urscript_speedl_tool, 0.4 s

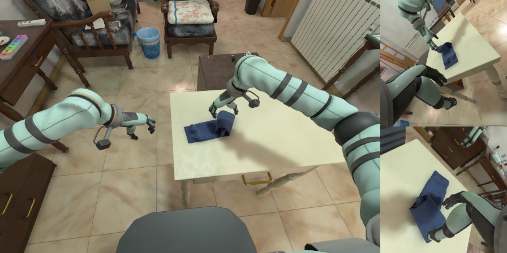R 141 478 377, 34 94 4, -94 33 9, 67, tips 12 -1 104, 18 79 105, 3 79 105. L -150 457 274, 0 100 0, -84 0 -54, 40, tips 12 -13 105, 18 -66 106, 3 -66 105. Base. Head -6 49. Camera 1355, 1 83 55, 100 -1 0

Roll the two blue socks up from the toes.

speedl(in_tool([-0.009, -0.043, 0.033, -1.19, 0.08, 0.48]), a=5) # right
rq_move(43) # right
set_thumb([0.000, 0.000, 0.000]) # right
set_index([0.000, 0.000, 0.000]) # right
set_middle([0.000, 0.000, 0.000]) # right
speedl(in_tool([0.000, 0.000, 0.000, 0.00, 0.00, 0.00]), a=5) # left
rq_move(128) # left
set_thumb([0.000, 0.000, 0.000]) # left
set_index([0.000, 0.000, 0.000]) # left
set_middle([0.000, 0.000, 0.000]) # left
set_base([0.000, 0.000, 0.000])
set_head([0.00, 0.00])
